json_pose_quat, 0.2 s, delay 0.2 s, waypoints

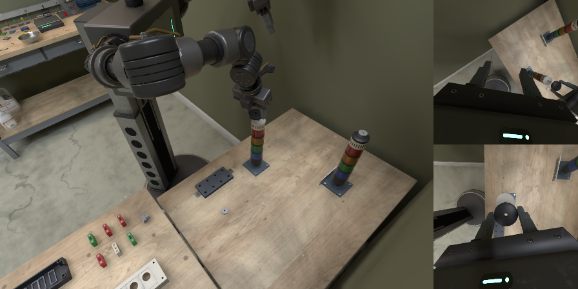R 509 -176 319, 11 29 -95, 94 -34 0, 49. L 507 111 483, 38 6 -92, 17 -99 0, 62. Base. Camera 599 -815 862, -24 63 -73, 96 27 -8
{"right": {"position": [0.509, -0.176, 0.319], "rotation": [0.089, -0.809, -0.566, -0.129], "gripper": 0.049}, "left": {"position": [0.507, 0.111, 0.483], "rotation": [0.014, -0.977, -0.083, -0.197], "gripper": 0.062}, "base": [0.000, 0.000, 0.000]}

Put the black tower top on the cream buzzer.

{"right": {"position": [0.516, -0.155, 0.311], "rotation": [0.092, -0.808, -0.567, -0.133], "gripper": 0.044}, "base": [0.000, 0.000, 0.001]}
